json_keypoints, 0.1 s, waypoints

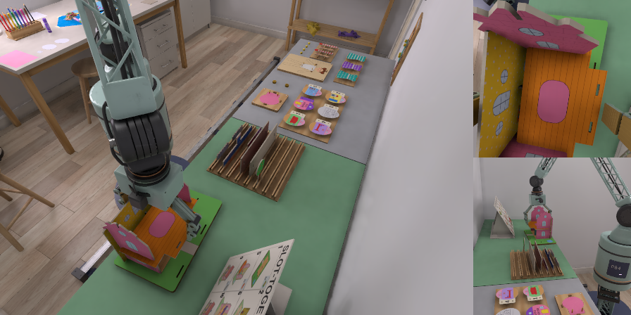R -102 -651 113, -5 8 -100, 58 -81 -9, 176. Base. Camera -133 -1080 790, 37 57 -73, 85 -52 2
{"arm": {"points": [-95.6, -660.7, 232.7, -158.8, -572.3, 122.4, -44.7, -730.4, 104.1]}, "base": [0.0, 0.0, 0.000]}

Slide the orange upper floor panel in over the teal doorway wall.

{"arm": {"points": [-95.3, -660.4, 223.6, -157.7, -571.8, 113.0, -45.0, -730.9, 95.2]}, "base": [0.1, 0.1, 0.000]}
